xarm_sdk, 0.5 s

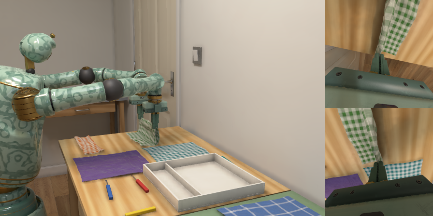R 680 -118 88, -1 0 -100, 100 0 -1, 2. L 682 93 88, -1 0 -100, -100 0 1, 2. Base. Camera 96 -1594 521, 38 90 -21, 92 -39 -1
right.set_servo_cartesian([680.2, -118.2, 88.0, -179.6, 0.0, 89.9])
right.set_gripper_position(15)
left.set_servo_cartesian([681.9, 92.8, 88.0, 179.6, -0.1, -89.9])
left.set_gripper_position(16)
base.move(0.0, 0.0, 0.0)

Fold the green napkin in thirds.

right.set_servo_cartesian([663.5, -118.0, 83.8, -188.5, 0.1, 89.9])
right.set_gripper_position(25)
left.set_servo_cartesian([665.5, 92.8, 85.5, 188.7, 0.2, -89.9])
left.set_gripper_position(34)
